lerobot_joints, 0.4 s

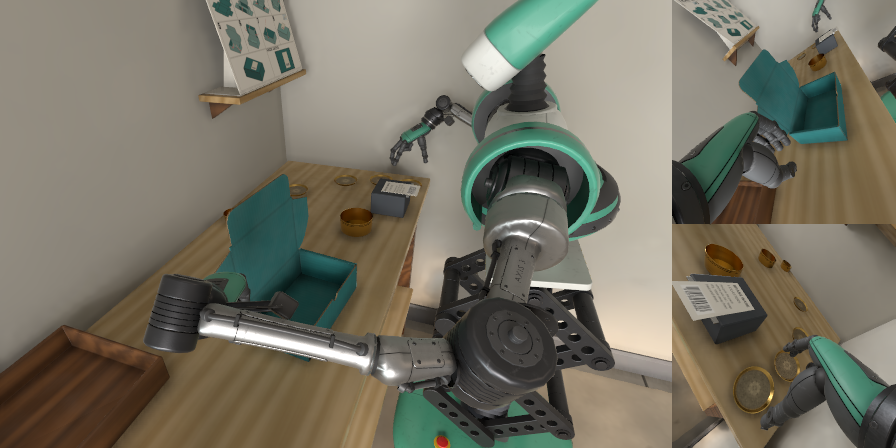R joints -25 42 55 116 82 -84 -40, 335 -483 98, 2 0 -100, 89 46 2, 96, tips 15 -12 123, 24 106 124, 6 106 125, -10 40 66, -21 39 60. L joints 16 76 9 78 121 -91 -74, 441 473 188, 8 -19 -98, -38 90 -21, 26, tips 15 -26 124, 21 -68 126, 4 -67 125, -12 -68 121, -27 -69 109. Torso joints 217. Base. Camera 156 818 628, 29 -80 -52, -94 -33 -1
{"right_j1.pos": -24.9, "right_j2.pos": 41.7, "right_j3.pos": 54.9, "right_j4.pos": 115.7, "right_j5.pos": 82.3, "right_j6.pos": -83.6, "right_j7.pos": -40.2, "right_grip.pos": 100, "right_thumb_x.pos": 14.7, "right_thumb_y.pos": -12.4, "right_thumb_z.pos": 122.8, "right_index_x.pos": 23.9, "right_index_y.pos": 105.9, "right_index_z.pos": 124.2, "right_middle_x.pos": 5.9, "right_middle_y.pos": 106.0, "right_middle_z.pos": 125.4, "right_ring_x.pos": -10.0, "right_ring_y.pos": 40.3, "right_ring_z.pos": 66.3, "right_little_x.pos": -21.4, "right_little_y.pos": 38.8, "right_little_z.pos": 59.7, "left_j1.pos": 16.4, "left_j2.pos": 75.8, "left_j3.pos": 9.0, "left_j4.pos": 78.4, "left_j5.pos": 120.6, "left_j6.pos": -91.4, "left_j7.pos": -74.4, "left_grip.pos": 27, "left_thumb_x.pos": 15.0, "left_thumb_y.pos": -26.4, "left_thumb_z.pos": 124.1, "left_index_x.pos": 21.1, "left_index_y.pos": -67.8, "left_index_z.pos": 125.9, "left_middle_x.pos": 4.1, "left_middle_y.pos": -67.2, "left_middle_z.pos": 125.1, "left_ring_x.pos": -12.4, "left_ring_y.pos": -68.1, "left_ring_z.pos": 121.4, "left_little_x.pos": -27.3, "left_little_y.pos": -69.5, "left_little_z.pos": 109.1, "t1.pos": 217.1, "forward.pos": 0.0, "left.pos": 0.0, "turn_left.pos": 0.0}

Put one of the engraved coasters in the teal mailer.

{"right_j1.pos": -26.1, "right_j2.pos": 35.0, "right_j3.pos": 48.9, "right_j4.pos": 113.3, "right_j5.pos": 78.6, "right_j6.pos": -76.5, "right_j7.pos": -47.9, "right_grip.pos": 100, "right_thumb_x.pos": 14.7, "right_thumb_y.pos": -12.6, "right_thumb_z.pos": 123.3, "right_index_x.pos": 23.9, "right_index_y.pos": 106.1, "right_index_z.pos": 124.2, "right_middle_x.pos": 6.0, "right_middle_y.pos": 106.2, "right_middle_z.pos": 125.4, "right_ring_x.pos": -10.0, "right_ring_y.pos": 40.5, "right_ring_z.pos": 66.2, "right_little_x.pos": -21.2, "right_little_y.pos": 38.8, "right_little_z.pos": 59.7, "left_j1.pos": 16.4, "left_j2.pos": 75.8, "left_j3.pos": 8.9, "left_j4.pos": 78.3, "left_j5.pos": 120.6, "left_j6.pos": -91.4, "left_j7.pos": -74.4, "left_grip.pos": 27, "left_thumb_x.pos": 14.8, "left_thumb_y.pos": -26.2, "left_thumb_z.pos": 124.3, "left_index_x.pos": 21.1, "left_index_y.pos": -67.5, "left_index_z.pos": 125.5, "left_middle_x.pos": 4.1, "left_middle_y.pos": -67.1, "left_middle_z.pos": 125.1, "left_ring_x.pos": -12.4, "left_ring_y.pos": -67.6, "left_ring_z.pos": 121.4, "left_little_x.pos": -27.5, "left_little_y.pos": -68.8, "left_little_z.pos": 109.0, "t1.pos": 217.0, "forward.pos": 0.0, "left.pos": -0.2, "turn_left.pos": 0.0}
